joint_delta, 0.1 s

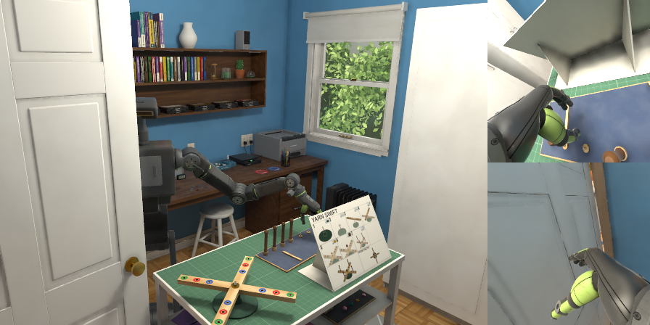R joints 68 78 -9 139 -111 87 -74, 391 -280 536, 70 51 -50, 69 -66 29, 96, tips 15 -12 123, 21 106 124, 4 106 125, -13 107 122, -28 104 102. L joints -6 47 60 77 31 -77 1, 255 768 108, 1 -1 -100, -58 -82 1, 46, tips 15 -16 125, 24 -77 126, 6 -77 126, -10 -40 66, -22 -39 60. Torso joints 460. Base. Camera 1803 33 886, -93 24 -27, 25 97 1

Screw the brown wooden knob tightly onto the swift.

R501500500500500501500500 L478523555436494520475499t500500500i500500500m500500500r500500501l500500500 B500500500
